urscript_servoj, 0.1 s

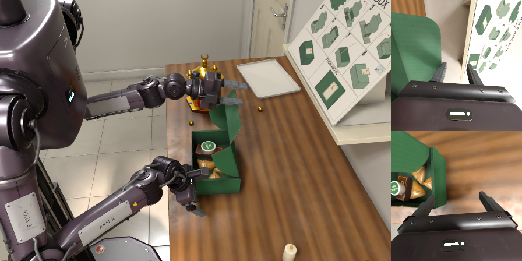R joints -4 22 -39 106 -8 -61 56, 424 -39 938, 44 20 -87, 1 -98 -22, 110. L joints -14 -8 -7 119 4 -26 79, 575 152 1182, 98 -7 -19, 19 -1 98, 49. Torso joints 935. Base. Camera 393 -677 1796, 3 74 -67, 100 -8 -4
servoj([-0.0670, 0.3768, -0.6886, 1.8464, -0.1329, -1.0616, 0.9740]) # right
rq_move(0) # right
servoj([-0.2455, -0.1391, -0.1298, 2.0821, 0.0617, -0.4602, 1.3846]) # left
rq_move(141) # left
set_torso([0.935])
set_base([0.000, 0.000, 0.0000])

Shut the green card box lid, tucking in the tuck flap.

servoj([-0.0595, 0.3781, -0.7025, 1.8314, -0.1202, -1.0577, 0.9696]) # right
servoj([-0.2557, -0.1410, -0.1341, 2.1263, 0.0696, -0.5081, 1.3736]) # left
rq_move(125) # left
set_base([0.000, 0.000, -0.0002])
